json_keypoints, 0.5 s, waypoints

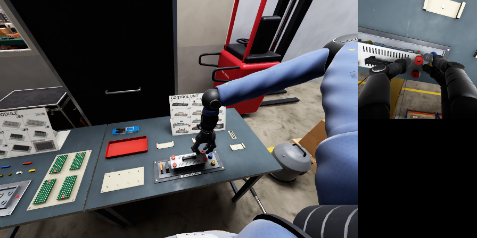R 540 -247 110, 0 0 -100, 13 -99 0, 26, tips 0 -25 177, 15 23 178, -15 24 178. Base. Head -12 43. Camera 138 -23 782, 71 -14 -68, -20 -98 0
{"arm": {"points": [539.6, -246.7, 230.5, 536.9, -224.0, 110.5, 543.1, -269.6, 110.5], "thumb": [0.0, -25.0, 176.8], "index": [15.2, 23.3, 178.2], "middle": [-15.2, 23.7, 178.0]}, "base": [0.0, 0.0, 0.000], "head": [-0.201, 0.749]}

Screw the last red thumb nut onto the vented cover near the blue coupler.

{"arm": {"points": [538.3, -247.0, 222.9, 526.0, -240.3, 102.8, 551.3, -254.4, 102.9], "thumb": [0.0, -15.8, 176.8], "index": [15.2, 13.6, 178.3], "middle": [-15.2, 16.6, 178.0]}, "head": [-0.204, 0.750]}
